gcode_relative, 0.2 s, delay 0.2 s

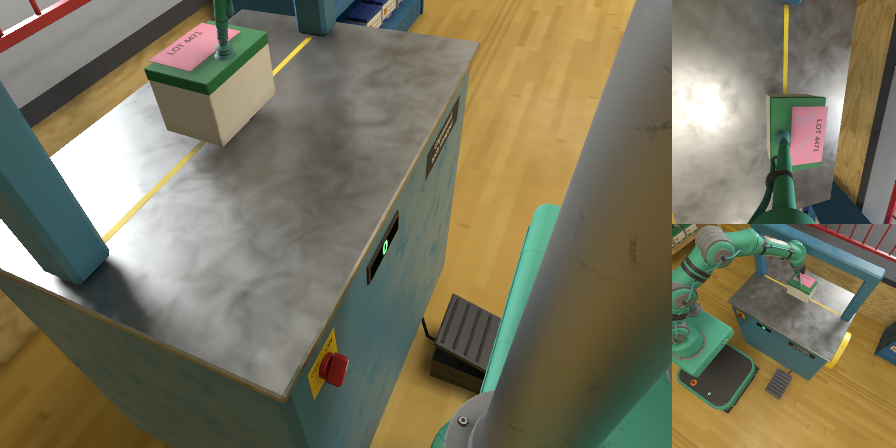R 340 667 901, 8 28 -96, -18 95 26, 0. Camera -189 199 1247, 59 35 -73, 43 -90 -8

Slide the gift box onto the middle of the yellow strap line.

G4 P0
